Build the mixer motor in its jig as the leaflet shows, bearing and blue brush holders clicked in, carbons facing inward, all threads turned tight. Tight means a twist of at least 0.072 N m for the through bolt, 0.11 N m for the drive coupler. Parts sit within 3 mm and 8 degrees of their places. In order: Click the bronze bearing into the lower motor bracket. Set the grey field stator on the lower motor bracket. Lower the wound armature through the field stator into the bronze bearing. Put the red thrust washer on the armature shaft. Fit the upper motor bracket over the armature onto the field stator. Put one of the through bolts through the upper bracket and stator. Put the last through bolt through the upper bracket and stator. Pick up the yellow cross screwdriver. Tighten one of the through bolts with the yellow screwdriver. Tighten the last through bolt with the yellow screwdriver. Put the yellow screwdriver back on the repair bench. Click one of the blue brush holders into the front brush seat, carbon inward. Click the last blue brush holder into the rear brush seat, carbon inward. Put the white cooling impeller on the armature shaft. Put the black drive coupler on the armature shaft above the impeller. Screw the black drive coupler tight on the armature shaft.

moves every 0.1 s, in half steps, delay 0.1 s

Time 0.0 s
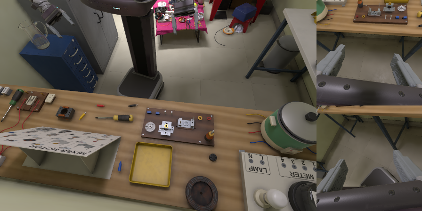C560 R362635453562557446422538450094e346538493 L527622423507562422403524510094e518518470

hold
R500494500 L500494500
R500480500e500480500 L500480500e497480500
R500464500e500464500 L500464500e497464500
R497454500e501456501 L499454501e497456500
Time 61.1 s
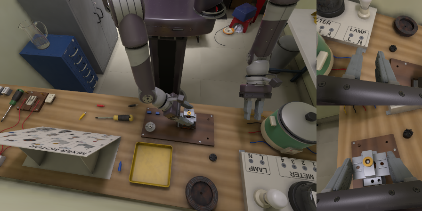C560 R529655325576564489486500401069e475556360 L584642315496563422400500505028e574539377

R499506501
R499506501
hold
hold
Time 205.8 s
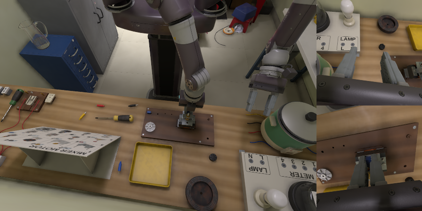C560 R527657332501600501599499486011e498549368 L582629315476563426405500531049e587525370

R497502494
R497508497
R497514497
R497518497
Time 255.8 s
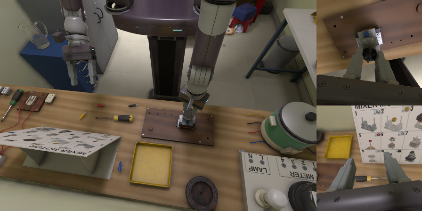C560 R427609336503563422400500496058e440510406 L526645328501600501416500555027e531522350

L501502501
L500506500
L500504500500494500500
L499502501500490500500
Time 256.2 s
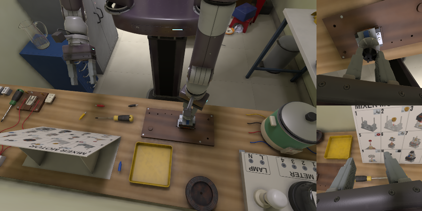C560 R427609336503563422400500496058e440510406 L526646328501600501416500555027e531522349

L501500501500504500500
L503498500500522500500
L503498500500524500500
L503500503500516500500
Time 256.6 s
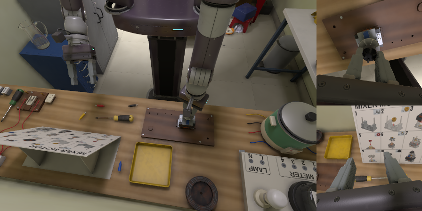C560 R427609336503563422400500496058e440510406 L526646328501600501420500560027e531523349

L501500504499496501500
L500498506499476501500
L499498504500470500500
L499500501501474499500
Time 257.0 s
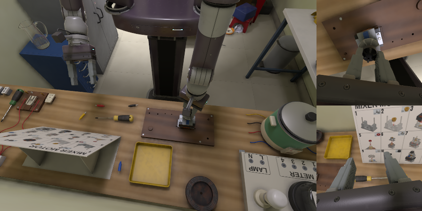C560 R427609336503563422400500496058e440510406 L526647328500600500416500554027e531523349

L500502500500496500500
L501504501500516500500
L503504503500516500500
hold
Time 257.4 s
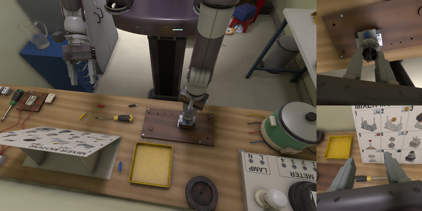C560 R427609336503563422400500496058e440510406 L526647328501600501416500554027e531524349

hold
L501506501
L501510501499508501500
L500510503499548501500
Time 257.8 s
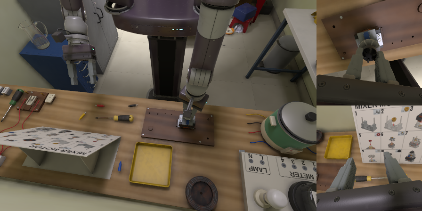C560 R427609336503563422400500496058e440510406 L526647328500600500417500556027e531524349

L501510501500592500500
L501510501500612500500
L503510503500616500500
L503510503499616499500
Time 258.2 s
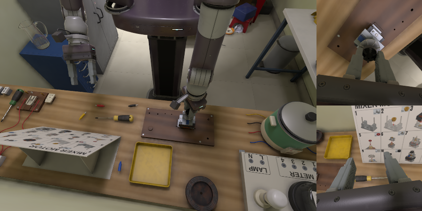C560 R427609336503563422400500496058e440510406 L526647328500600500481500598027e532524349

L501510501500614497500
L501510501500616497500
L503510503500618500500
L503510503500616500500
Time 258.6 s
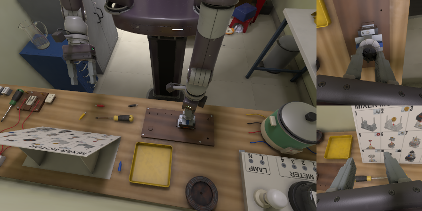C560 R427609336503563422400500496058e440510406 L526648328500600500554500584027e531524349

L503510503499616499500
L501510504500616497500
L501510504500616497500
L503510503499616499500
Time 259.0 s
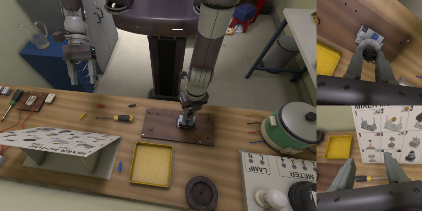C560 R427609336503563422400500496058e440510406 L526648328500600500600500501027e531524349

L503510503500616497500
L503510503500614497500
L503510503500614497500
L503510503500616497500
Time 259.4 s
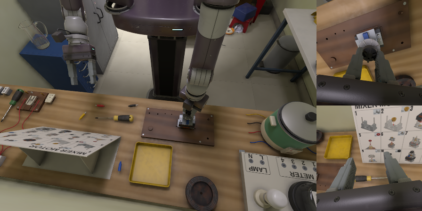C560 R427609336503563422400500496058e440510406 L526648328500600500573500431027e532524349

L503510503499616499500
Re499500501 L503510503499616499500e497506489
L503510503499616499500
L503510503500616497500
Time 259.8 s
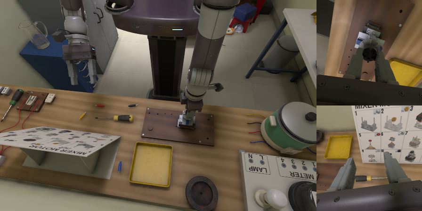C560 R427609336503563422400500496058e440510406 L526648328499600500483500401027e531524348

L503510503499616499500
L503510503499616499500
L504510501499616499500
L503510503499616499500
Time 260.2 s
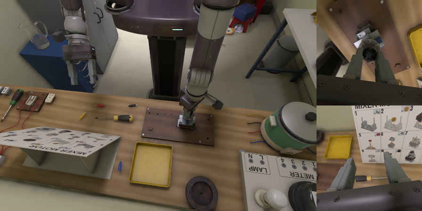C560 R427609336503563422400500496058e440510406 L526648328500600500413500450027e531524348

L501510501499608499500
L501506501500566500500
L501502501500524500500
hold
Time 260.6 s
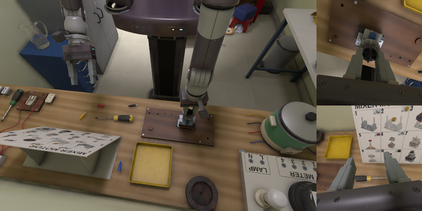C560 R427609336503563422400500496058e440510406 L526648328500600500400500499027e531524348

hold
hold
L503502503500500500512
hold
hold
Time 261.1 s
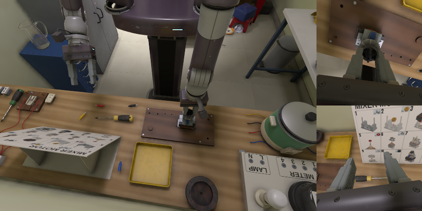C560 R427609336503563422400500496058e440510406 L526648328500600501400500500039e531524348

hold
L500498503499474501500
L500496503499428501500
L501494501500396500500
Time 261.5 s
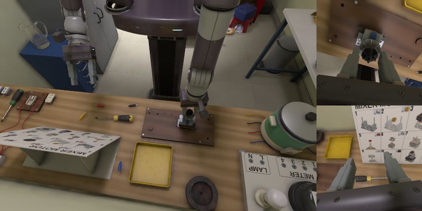C560 R427609336503563422400500496058e440510406 L526648328500600500401500484039e531524349

L500496500500388500500
L500500500500386500500
L501500501501386501500
L500498503500386503500
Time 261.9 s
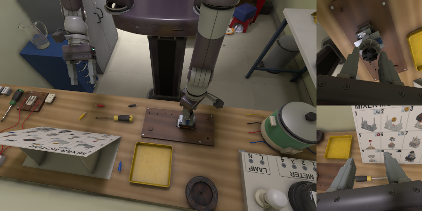C560 R427609336503563422400500496058e440510406 L526648328500600500439500421039e531524349

L500498503499388501500
L500500503500388500500
L501500501501386501500
L501498501501386501500
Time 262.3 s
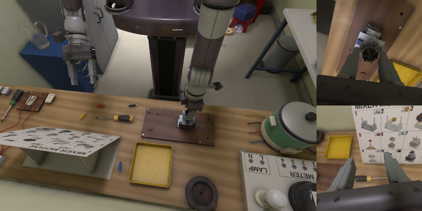C560 R427609336503563422400500496058e440510406 L526648328500600500521500402039e531524349

L501498501500386500500
L501498501499386501500
L501498501499388501500
L500498503500386503500
